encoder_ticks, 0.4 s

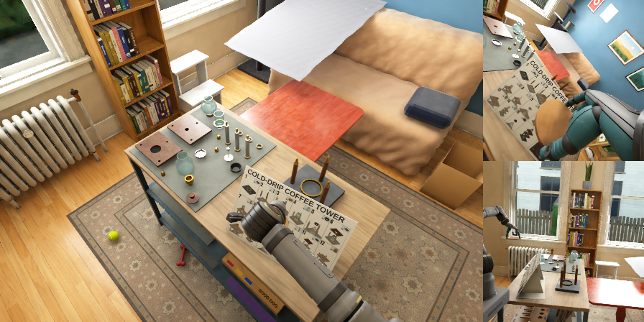R joints -59 38 -66 69 -1 80 73, 533 60 379, 0 -1 -100, 35 -94 1, 53, tips 12 -3 104, 13 88 104, 5 37 59. Torso joints 587. Base. Camera 291 356 1063, 52 -41 -75, -63 -78 -1
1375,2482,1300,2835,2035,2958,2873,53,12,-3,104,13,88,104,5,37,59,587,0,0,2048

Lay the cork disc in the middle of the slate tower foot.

1375,2483,1301,2833,2036,2959,2874,38,12,0,104,13,81,106,5,37,59,587,21,-117,2095
